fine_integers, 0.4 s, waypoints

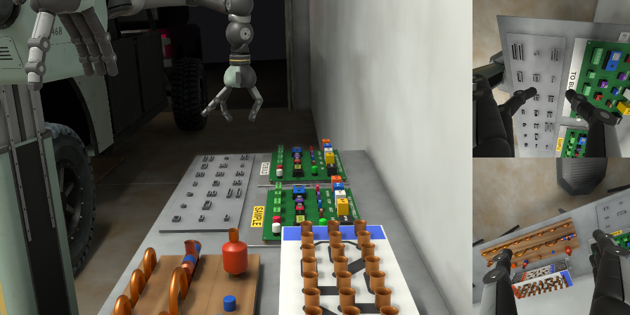R 404 -358 374, 0 0 -100, 0 100 0, 126, tips 0 -75 145, 23 74 147, 0 74 147, -23 74 147. L 369 400 152, -4 -3 -100, 96 27 -5, 47, tips 0 33 145, 23 -100 132, 0 -32 147, -23 -103 129. Base. Camera 928 -999 448, -37 89 -27, 93 37 -6
40430,-35787,37446,-3,-31393,29,12610,0,-7534,14507,2303,7366,14673,0,7366,14673,-2303,7366,14673,36897,40003,15155,-18847,-24913,701,4670,0,3283,14509,2303,-9993,13158,0,-3157,14687,-2303,-10271,12911,0,0,0

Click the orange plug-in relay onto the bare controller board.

done
